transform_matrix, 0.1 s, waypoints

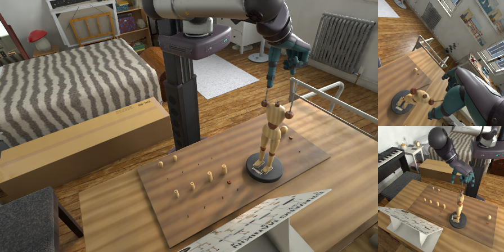R 563 -220 411, 10 -2 -99, 19 98 0, 61, tips 15 -6 124, 16 98 125, 6 44 75, -10 40 66, -21 39 60. Base. Camera 764 -793 721, -55 53 -64, 74 67 -8
matrix: -0.976 0.192 0.103 0.563 0.191 0.981 -0.020 -0.220 -0.105 0.000 -0.994 0.411; gripper: 0.061; thumb: 0.015 -0.006 0.124; index: 0.016 0.098 0.125; middle: 0.006 0.044 0.075; ring: -0.010 0.040 0.066; little: -0.021 0.039 0.060
base: 0.000 0.000 0.000

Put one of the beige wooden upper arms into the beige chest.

matrix: -0.930 0.366 0.045 0.553 0.366 0.931 -0.015 -0.259 -0.048 0.002 -0.999 0.396; gripper: 0.034; thumb: 0.015 0.014 0.125; index: 0.016 0.079 0.125
